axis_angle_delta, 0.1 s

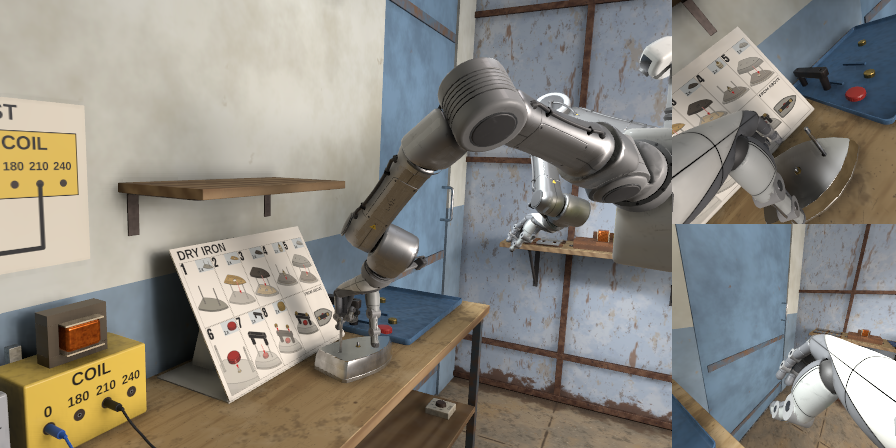R 502 -147 200, 60 12 -79, 53 -80 28, 32, tips 15 27 134, 26 75 135, 7 75 136, -11 43 71. L 457 528 78, 3 -3 -100, -100 -4 -2, 68, tips 9 7 134, 16 -109 135, 6 -47 81, -11 -43 71. Base. Camera -299 1240 448, 75 -64 -13, -65 -76 3

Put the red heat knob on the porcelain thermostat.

right position: 0.0 0.0 0.0; gripper: 3.2; thumb: 0.0 0.0 0.0; index: 0.0 0.0 0.0; ring: 0.0 0.0 0.0
left position: 0.0 0.0 3.4; gripper: 5.5; thumb: 0.2 -1.0 0.0; index: 0.0 1.0 0.0; middle: 0.0 0.0 0.0; ring: 0.0 0.0 0.0
base: 0.0 0.0 0.0
